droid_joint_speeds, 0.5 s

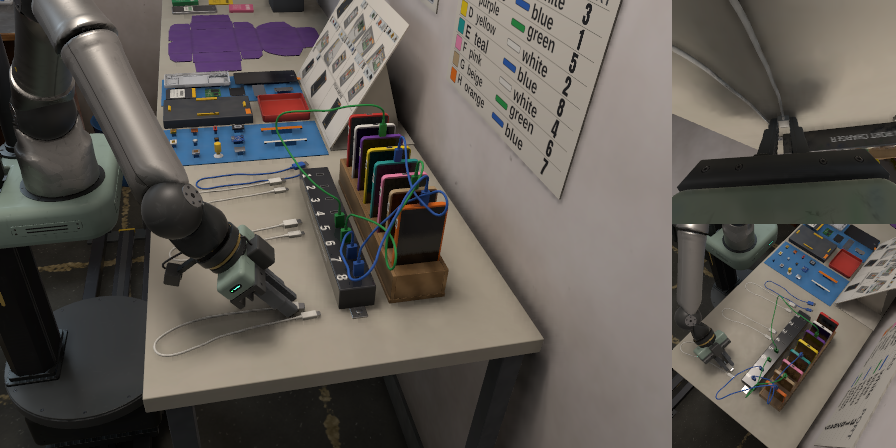R joints 65 37 2 93 55 40 -98, 429 -515 16, 64 -7 -77, 11 99 0, 15. Torso joints 361. Base. Camera 335 -1148 621, 20 78 -59, 97 -22 4

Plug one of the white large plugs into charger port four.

[-0.12, -0.15, -0.11, 0.02, -0.27, 0.04, 0.05, 1.00, 0.000, 0.000, 0.000, 0.000]
